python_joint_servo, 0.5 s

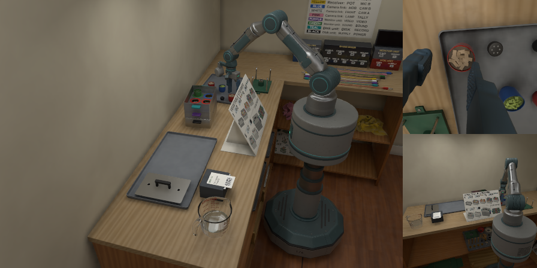R joints 23 46 91 0 42 92, 586 -238 69, 0 0 -100, 91 -42 0, 58. Torso joints 252. Base. Camera 160 1692 1116, 26 -78 -58, -96 -29 -3
arm.servo_j([0.404, 0.807, 1.597, 0.000, 0.738, 1.599])
arm.gripper.move(0.058)
torso.move(0.252)
base.move(0.000, 0.000, 0.000)

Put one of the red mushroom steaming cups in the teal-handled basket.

arm.servo_j([0.406, 0.815, 1.580, 0.004, 0.749, 1.879])
